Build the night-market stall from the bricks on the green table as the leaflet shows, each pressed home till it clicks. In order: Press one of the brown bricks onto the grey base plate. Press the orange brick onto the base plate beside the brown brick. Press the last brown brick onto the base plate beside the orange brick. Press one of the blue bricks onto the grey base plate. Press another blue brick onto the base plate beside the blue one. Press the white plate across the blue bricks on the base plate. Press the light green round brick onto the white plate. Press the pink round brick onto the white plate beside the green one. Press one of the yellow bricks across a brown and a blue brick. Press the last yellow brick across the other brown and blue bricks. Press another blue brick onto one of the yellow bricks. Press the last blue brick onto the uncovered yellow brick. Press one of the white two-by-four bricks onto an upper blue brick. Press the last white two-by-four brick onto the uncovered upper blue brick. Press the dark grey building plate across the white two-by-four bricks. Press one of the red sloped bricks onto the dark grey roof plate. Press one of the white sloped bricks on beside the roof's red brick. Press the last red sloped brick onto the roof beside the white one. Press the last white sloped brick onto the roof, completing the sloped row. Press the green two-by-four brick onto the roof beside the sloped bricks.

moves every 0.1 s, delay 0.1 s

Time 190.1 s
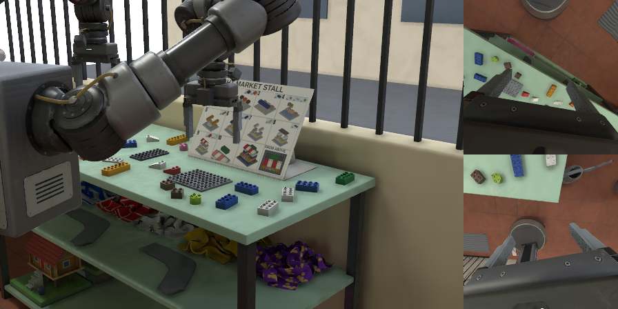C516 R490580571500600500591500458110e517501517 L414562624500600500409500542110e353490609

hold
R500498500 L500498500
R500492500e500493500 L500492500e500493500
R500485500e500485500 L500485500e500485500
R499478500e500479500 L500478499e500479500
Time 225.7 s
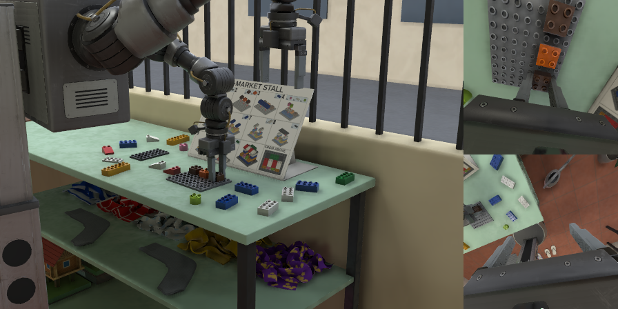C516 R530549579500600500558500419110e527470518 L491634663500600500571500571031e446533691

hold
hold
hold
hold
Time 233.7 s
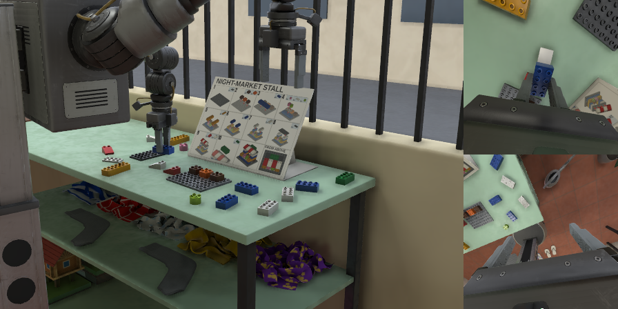C516 R530549579500600500558500419110e526470518 L448621695500600500548500588031e404522724

L530502449499515500500e551503472
L528505452500514500500
L522508462500511500500
L514512475500507500500
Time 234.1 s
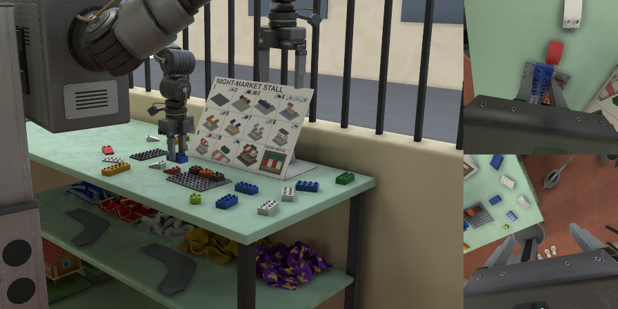C516 R530549579500600500558500419110e526471518 L462623671500600500568500573031e429525710

L507511489500503499500
hold
L500501500
hold
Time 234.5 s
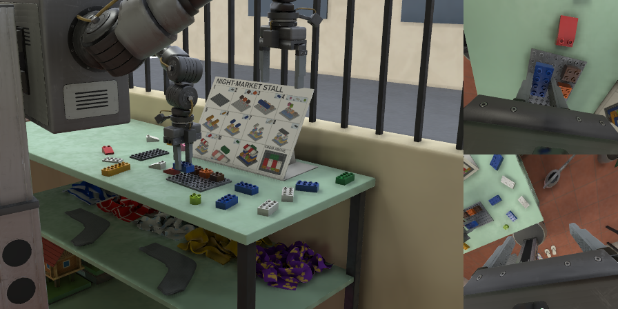C516 R530549579500600500558500419110e526471518 L465626666500600500571500570031e431527707

L500500500
L500503500
L500508501
L500512501
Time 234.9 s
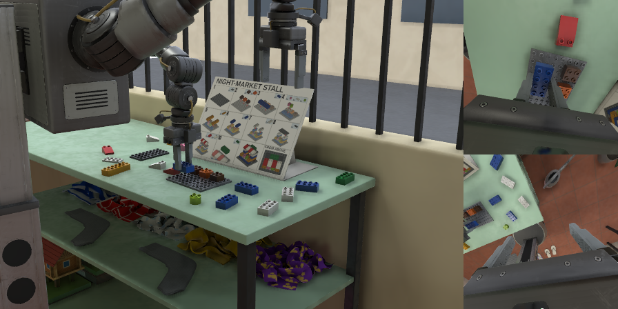C516 R530549579500600500558500419110e526471518 L465627666500600500571500571031e431529707

L499512500
L499509500
L500506500
L500504500
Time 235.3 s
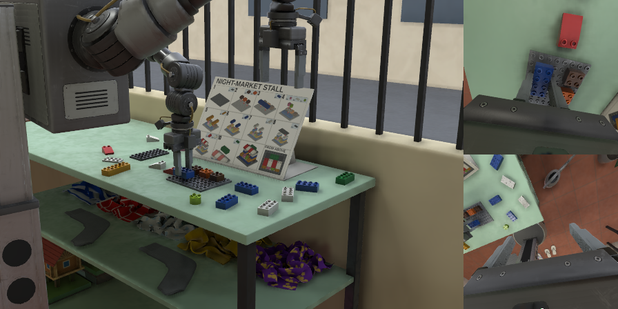C516 R530549579500600500558500419110e526471518 L465631666500600500571500571031e431531707

L500503500
L500506500
L500510500
L500514500
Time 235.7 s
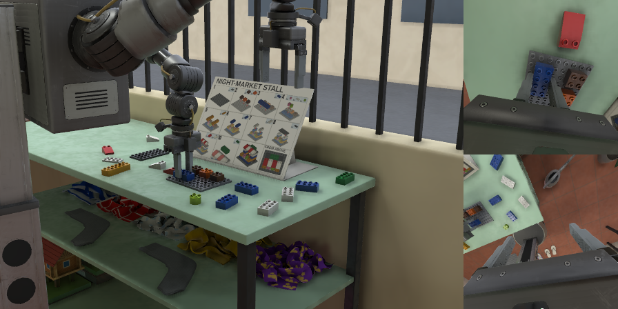C516 R530549579500600500558500419110e526471518 L465633666500600500571500570031e431533707

L500519500
L499518500
hold
L499513500
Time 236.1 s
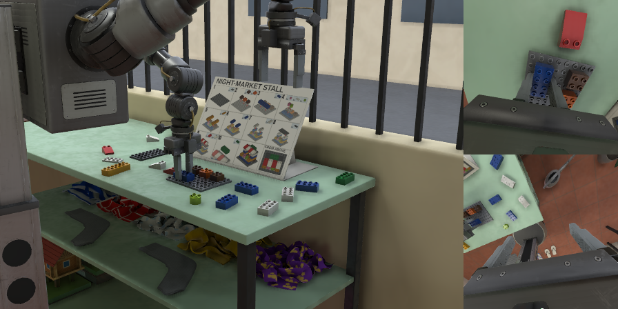C516 R529549579500600500558500419110e526471518 L465634666501600500571499571031e431534706

L499504500e501499499
L499499500
hold
hold
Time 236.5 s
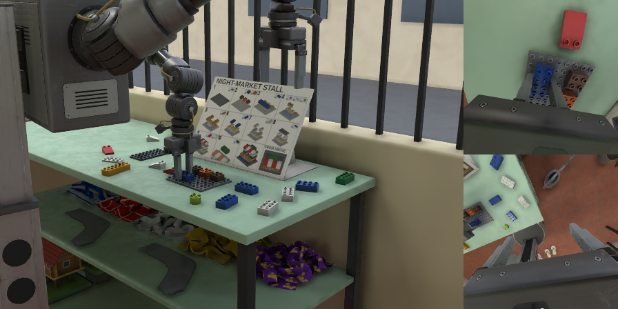C516 R530549579500600500558500419110e526470518 L465634666501600500571499571031e432533706

hold
L500499500
hold
L501499500
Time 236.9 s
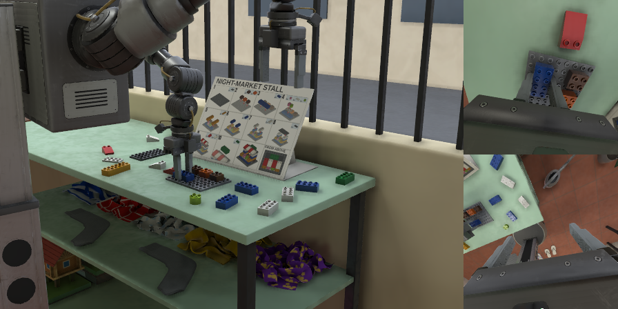C516 R530549579500600500558500419110e526470518 L465634666500600500571500571031e432533706

hold
hold
L500499500
hold
L500499500500501500513
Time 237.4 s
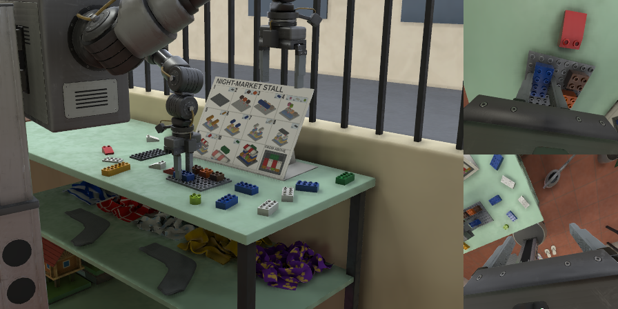C516 R530549579500600500558500419110e526470518 L465633666500600500571500571031e432533706

hold
L500500500500500500500
hold
L500499500
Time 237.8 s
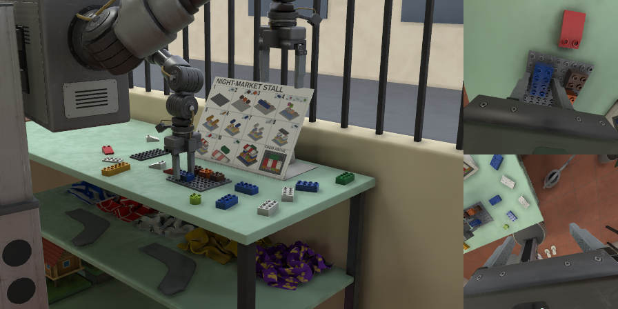C516 R530549579500600500558500419110e526470518 L465633666500600500571500570044e432533706

L500490500
L501480499
L508474496
L517474491
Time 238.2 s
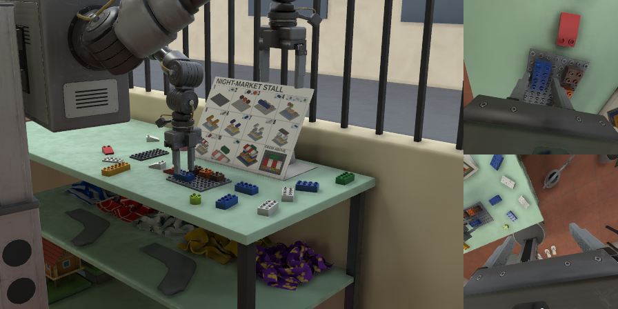C516 R530549579500600500558500419110e526470518 L466628666500600500571500570044e432530707

L532482483
L543491478
L549497475e534496462
L551500474
